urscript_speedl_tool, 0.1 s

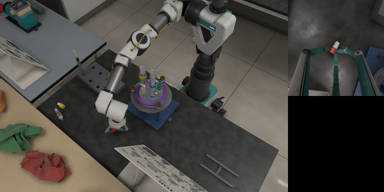R -175 1112 555, -16 97 20, 79 0 61, 18, tips 0 -28 202, 8 4 199, -7 4 199. Base. Camera 1130, -2 82 57, 100 2 0

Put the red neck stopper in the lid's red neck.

speedl(in_tool([0.000, 0.000, 0.000, 0.00, 0.00, 0.00]), a=5)
rq_move(251)
set_thumb([0.000, 0.000, 0.000])
set_index([0.000, 0.000, 0.000])
set_middle([0.000, 0.000, 0.000])
set_base([0.000, 0.000, 0.00])
